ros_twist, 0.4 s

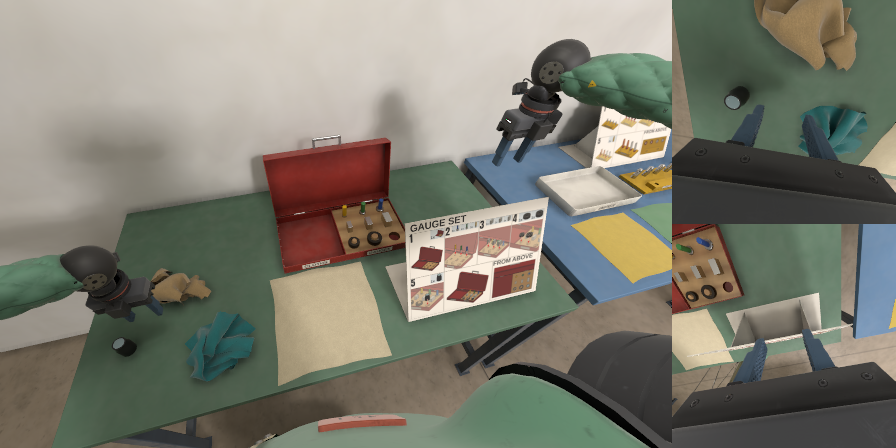R 586 -573 381, 0 0 -100, 0 -100 0, 51. L 532 368 125, 0 0 -100, 0 -100 0, 54. Base. Head -14 49. Camera 136 -20 794, 64 -16 -75, -25 -97 0

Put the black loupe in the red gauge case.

right_twist: {linear: {x: -0.001, y: 0.001, z: 0.001}, angular: {x: 0.00, y: 0.00, z: 0.00}}
right_gripper: {position: 0.051}
left_twist: {linear: {x: -0.041, y: 0.163, z: -0.048}, angular: {x: 0.00, y: 0.00, z: 0.00}}
left_gripper: {position: 0.054}
cmd_vel: {linear: {x: 0.000, y: 0.000}, angular: {z: 0.000}}
head: {pan: 0.00, tilt: 0.00}
